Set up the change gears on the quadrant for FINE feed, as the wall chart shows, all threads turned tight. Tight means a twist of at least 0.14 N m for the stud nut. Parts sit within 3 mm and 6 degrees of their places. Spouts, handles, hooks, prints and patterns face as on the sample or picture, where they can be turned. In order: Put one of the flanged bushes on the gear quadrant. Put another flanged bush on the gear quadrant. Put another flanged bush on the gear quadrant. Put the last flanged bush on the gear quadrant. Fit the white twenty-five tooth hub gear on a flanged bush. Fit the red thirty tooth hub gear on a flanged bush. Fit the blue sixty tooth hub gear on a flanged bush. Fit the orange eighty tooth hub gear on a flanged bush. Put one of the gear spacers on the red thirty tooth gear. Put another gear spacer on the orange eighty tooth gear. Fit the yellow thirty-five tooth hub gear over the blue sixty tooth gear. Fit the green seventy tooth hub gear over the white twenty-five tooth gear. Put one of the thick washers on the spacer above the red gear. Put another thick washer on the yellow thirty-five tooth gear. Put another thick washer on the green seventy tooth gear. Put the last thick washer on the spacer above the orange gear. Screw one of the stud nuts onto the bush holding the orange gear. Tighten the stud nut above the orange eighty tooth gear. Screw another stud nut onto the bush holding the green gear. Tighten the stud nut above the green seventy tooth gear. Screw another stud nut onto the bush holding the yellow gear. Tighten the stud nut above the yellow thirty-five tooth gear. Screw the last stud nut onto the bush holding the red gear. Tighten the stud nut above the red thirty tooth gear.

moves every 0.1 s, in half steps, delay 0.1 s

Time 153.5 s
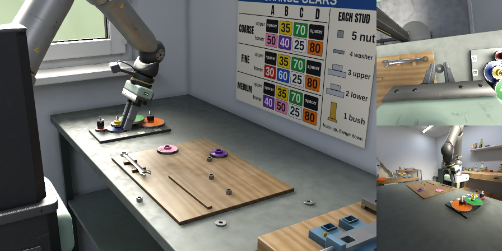C518 R453603570462590480454500589021e436498522

R467500601493502514500
R467502601493502514500
R469502600495502513500
R469502596497502512500
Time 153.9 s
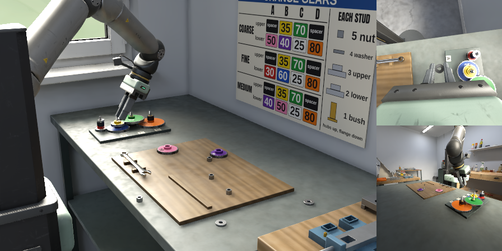C518 R445602593453585475455501589021e437516536

R474506587496502510500
R481508562497500508500
R488510538500500504500
hold
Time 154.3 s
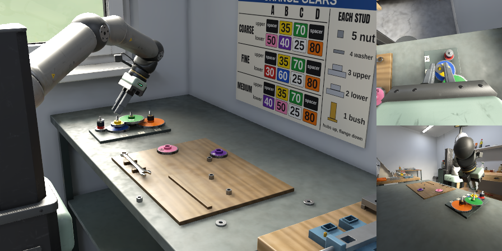C518 R440604609447580473455501589021e438536544

R500502504501500502500
hold
hold
hold
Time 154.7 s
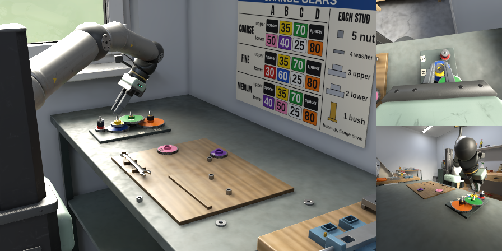C518 R440604610446580473455500589021e438537544

R503502501501500497500
R503506501500500496500
R500508500
R500510500
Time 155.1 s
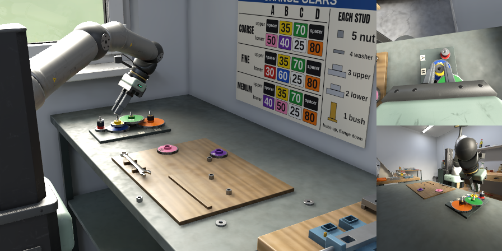C518 R440605610448581473455501589021e438537545

R500512500
R500512500
R500512500502500499500
R500512500
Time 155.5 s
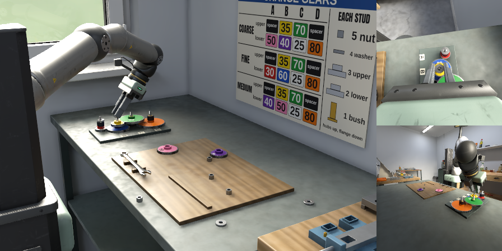C518 R440608610448581474455500589021e438538545

R500510500
R500510500
R500506500
hold
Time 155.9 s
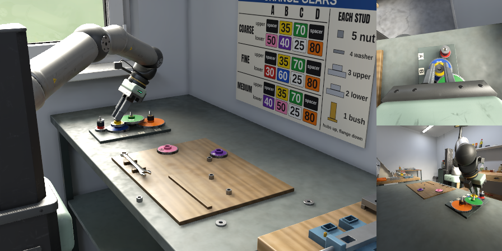C518 R440610610448581474455500589021e438538545

hold
R500500500500500500512
hold
hold
hold
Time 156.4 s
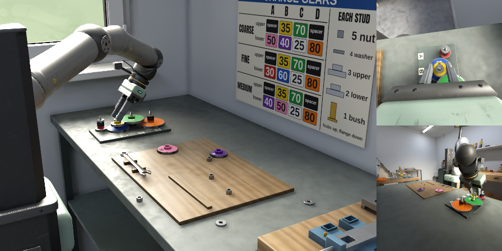C518 R440610610448581474455500589033e438538545

R500498500
R500486500
R502470499
R508458488
R514458472499500498505
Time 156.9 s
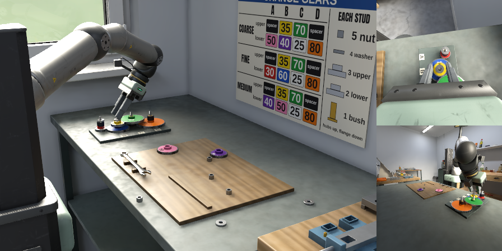C518 R440606610448581474455500589033e438534544

R527468445500500496500
R540482420504500494500
R549492405505500491500
R552498404505500491500
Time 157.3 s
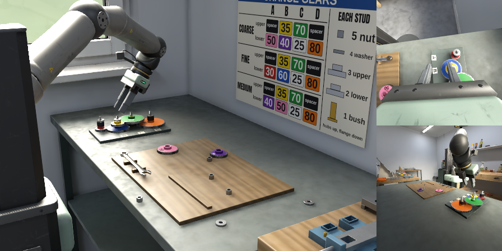C518 R447600596451584476455500590038e439515534

R551502404504500490500
R552502404504500490500
R552500404504500490500
R552500402504500490500e509450444
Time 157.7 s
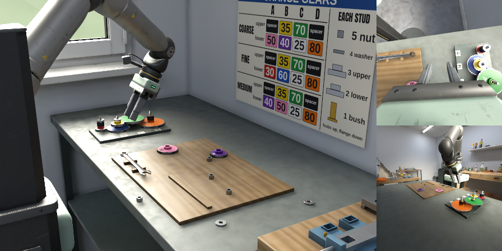C518 R459600575457588479456500590038e440500522

R550500403504500490500
R551500404504498490500
R552502404503500488500
R552502404504500490500
